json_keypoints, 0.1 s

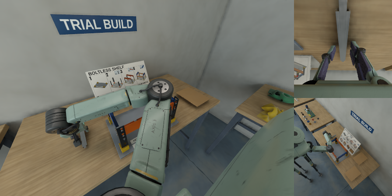R 688 85 27, 47 1 -88, -3 100 0, 42. Base. Head -33 38. Camera 228 -48 510, 66 -43 -62, -55 -83 0
{"arm": {"points": [631.5, 83.2, 133.3, 688.7, 53.5, 27.3, 687.0, 115.8, 27.3]}, "base": [0.0, 0.0, 0.000], "head": [-0.584, 0.663]}

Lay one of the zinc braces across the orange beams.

{"arm": {"points": [631.5, 83.2, 133.4, 688.1, 73.4, 27.4, 687.5, 95.8, 27.4]}, "base": [0.0, -0.1, 0.000]}
